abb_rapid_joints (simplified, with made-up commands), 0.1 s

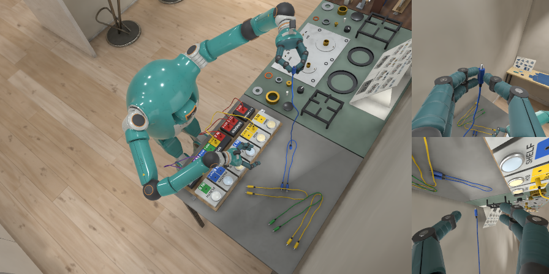R joints 74 52 -41 107 74 -53 -86, 569 -7 147, 42 72 -55, -87 50 -2, 69, tips 0 -44 145, 12 43 147, -12 43 147. L joints 135 61 -57 52 -59 56 -107, 633 127 666, 65 -76 -9, -76 -65 1, 6, tips 0 13 145, 12 -10 146, -12 -10 146. Torso joints 441. Base. Camera 920 -509 1475, -39 30 -87, 77 62 -13
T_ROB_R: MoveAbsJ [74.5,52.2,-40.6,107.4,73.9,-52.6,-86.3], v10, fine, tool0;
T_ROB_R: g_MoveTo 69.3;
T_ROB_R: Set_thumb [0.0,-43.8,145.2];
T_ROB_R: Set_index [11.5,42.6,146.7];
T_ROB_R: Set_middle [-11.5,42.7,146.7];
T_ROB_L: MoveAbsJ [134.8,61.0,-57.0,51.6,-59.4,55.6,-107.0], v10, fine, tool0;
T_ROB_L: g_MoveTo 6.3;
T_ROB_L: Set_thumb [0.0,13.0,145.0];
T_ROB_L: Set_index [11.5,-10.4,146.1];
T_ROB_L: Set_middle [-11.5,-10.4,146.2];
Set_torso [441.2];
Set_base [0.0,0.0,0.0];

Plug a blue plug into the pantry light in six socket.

T_ROB_R: g_MoveTo 69.7;
T_ROB_R: Set_thumb [0.0,-43.5,145.2];
T_ROB_R: Set_index [11.5,42.3,146.7];
T_ROB_R: Set_middle [-11.5,42.5,146.7];
T_ROB_L: MoveAbsJ [134.8,61.0,-57.0,51.7,-59.4,55.6,-107.0], v10, fine, tool0;
T_ROB_L: g_MoveTo 0.0;
T_ROB_L: Set_thumb [0.0,-2.5,138.0];
T_ROB_L: Set_index [11.5,2.2,140.4];
T_ROB_L: Set_middle [-11.5,2.2,140.4];
Set_base [-0.1,-0.1,0.0];
